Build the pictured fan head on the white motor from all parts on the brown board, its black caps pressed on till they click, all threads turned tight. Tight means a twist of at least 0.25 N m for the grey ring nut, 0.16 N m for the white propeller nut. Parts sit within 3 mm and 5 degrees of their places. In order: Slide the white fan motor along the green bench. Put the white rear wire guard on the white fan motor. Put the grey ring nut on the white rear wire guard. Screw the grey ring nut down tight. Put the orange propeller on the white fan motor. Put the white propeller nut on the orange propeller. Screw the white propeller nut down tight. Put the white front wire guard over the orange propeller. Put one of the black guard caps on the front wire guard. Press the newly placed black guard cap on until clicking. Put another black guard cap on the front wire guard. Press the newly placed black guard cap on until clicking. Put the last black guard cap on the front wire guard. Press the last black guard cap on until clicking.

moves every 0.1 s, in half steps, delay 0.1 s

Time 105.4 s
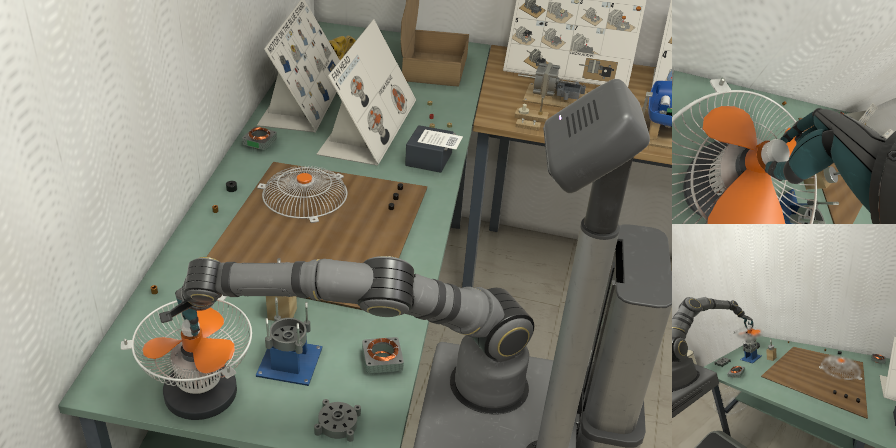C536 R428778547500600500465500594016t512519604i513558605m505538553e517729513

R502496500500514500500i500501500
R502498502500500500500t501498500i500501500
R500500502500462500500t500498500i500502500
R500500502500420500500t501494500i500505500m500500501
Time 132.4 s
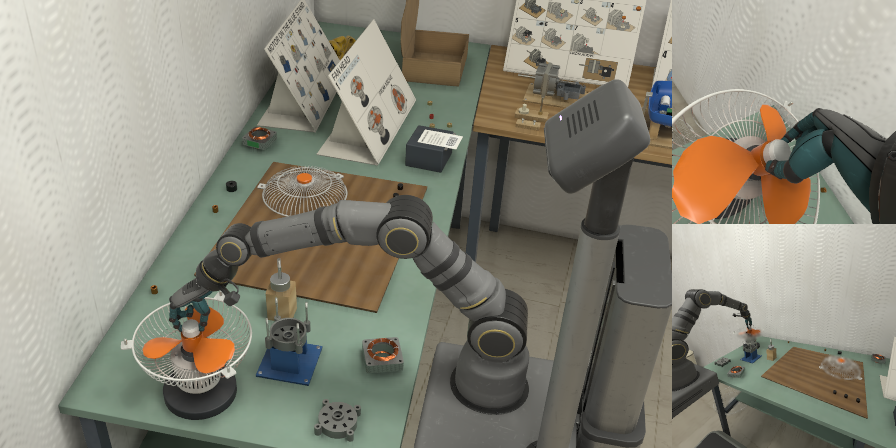C536 R428779547501600499401501516014t513521604i512559605m505536555e529712530

R502498502502622500500t501510498i502486497m500501498
R502496502504624499500t501511498
R500496502504624499500t501517495i503480494
R502498500504606499500t500510498i501489498
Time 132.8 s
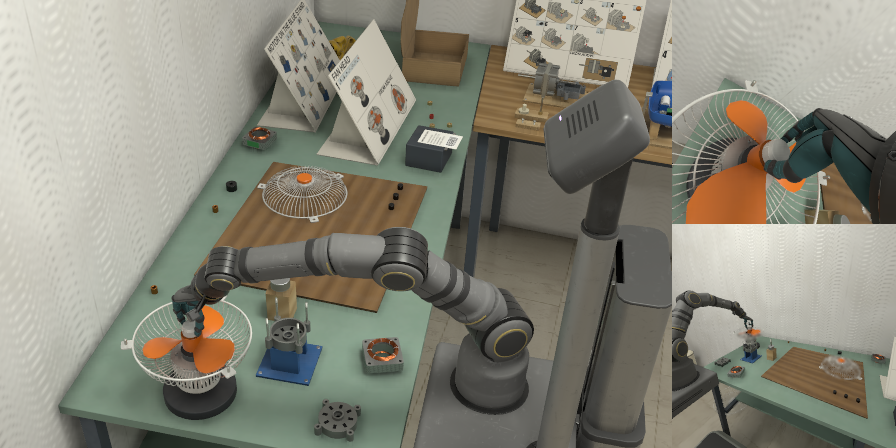C536 R428779547500600498437501578016t514520604i513558605m505537553e522721515

R502498500502570500500t500502500i500499500m500500501
R502498500502536500500t501500500i499502500
Rt500499500i500502500
R502498502500488500500t500498500i500502500
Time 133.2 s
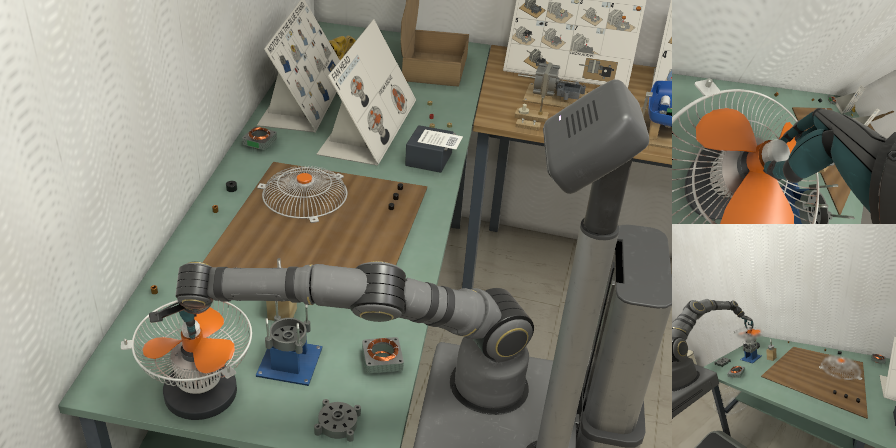C536 R428779547500600500473500596018t514518605i513560606m505537554e516730514

R500498502500446500500i500503500
R500500502500408500500t500494500i500506500m500499503
R502502502500384500500t500495500i500504500m500500505
R504502499500378500500i500503500m500500505
